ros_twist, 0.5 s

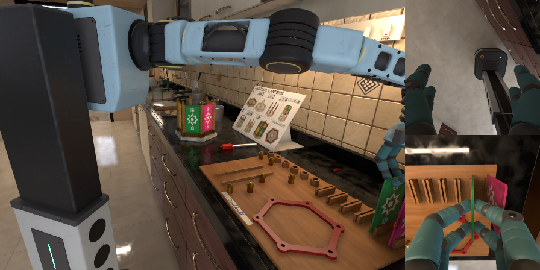R 123 -782 160, 0 0 -100, -77 -64 0, 0, tips 19 -6 130, 19 7 130, -19 6 131, -19 -6 130. L 378 249 360, 0 0 -100, 0 -100 0, 112, tips 19 66 131, 19 -66 131, -19 -66 131, -19 66 131. Base. Camera -446 -499 415, 90 31 -32, 32 -95 1

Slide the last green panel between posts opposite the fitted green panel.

right_twist: {linear: {x: 0.091, y: 0.114, z: 0.115}, angular: {x: 0.00, y: 0.00, z: -0.10}}
right_gripper: {position: 0.001}
right_thumb: {thumb_x: 0.000, thumb_y: 0.000, thumb_z: 0.000}
right_index: {index_x: 0.000, index_y: 0.000, index_z: 0.000}
right_middle: {middle_x: 0.000, middle_y: 0.000, middle_z: 0.000}
right_ring: {ring_x: 0.000, ring_y: 0.000, ring_z: 0.000}
left_twist: {linear: {x: 0.000, y: 0.000, z: 0.000}, angular: {x: 0.00, y: 0.00, z: 0.00}}
left_gripper: {position: 0.112}
left_thumb: {thumb_x: 0.000, thumb_y: 0.000, thumb_z: 0.000}
left_index: {index_x: 0.000, index_y: 0.000, index_z: 0.000}
left_middle: {middle_x: 0.000, middle_y: 0.000, middle_z: 0.000}
left_ring: {ring_x: 0.000, ring_y: 0.000, ring_z: 0.000}
cmd_vel: {linear: {x: 0.000, y: 0.000}, angular: {z: 0.000}}
